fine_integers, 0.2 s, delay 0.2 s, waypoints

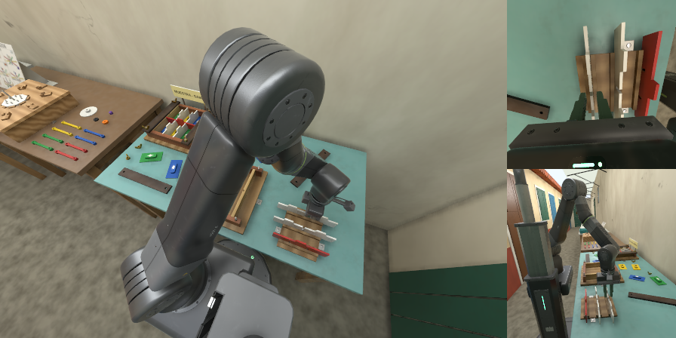R -257 -361 77, 0 0 -100, -1 100 0, 19. Base. Head -68 56. Camera -146 -68 710, 21 -52 -83, -93 -37 0
-25659,-36126,7662,-180,31383,18,1910,0,0,0,-11926,9785

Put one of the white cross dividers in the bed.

-25546,-36266,4620,-229,31373,4,1910,10,-30,6,-11912,9781
